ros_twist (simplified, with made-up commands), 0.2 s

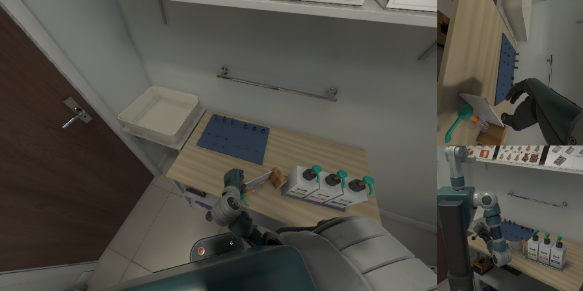R 334 -163 145, 14 -70 -70, 98 20 0, 28, tips 15 25 125, 24 68 125, 6 68 125, -10 40 66, -21 39 60. Base. Head -12 55. Camera 121 -18 762, 56 -12 -82, -21 -98 0

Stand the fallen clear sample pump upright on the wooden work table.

twist: {linear: {x: -0.002, y: -0.028, z: -0.076}, angular: {x: 0.00, y: 0.00, z: 0.04}}
gripper: {position: 0.028}
thumb: {thumb_x: 0.000, thumb_y: 0.000, thumb_z: 0.000}
index: {index_x: 0.000, index_y: 0.000, index_z: 0.000}
middle: {middle_x: 0.000, middle_y: 0.000, middle_z: 0.000}
ring: {ring_x: 0.000, ring_y: 0.000, ring_z: 0.000}
little: {little_x: 0.000, little_y: 0.000, little_z: 0.000}
cmd_vel: {linear: {x: 0.000, y: 0.000}, angular: {z: 0.00}}
head: {pan: 0.00, tilt: 0.00}
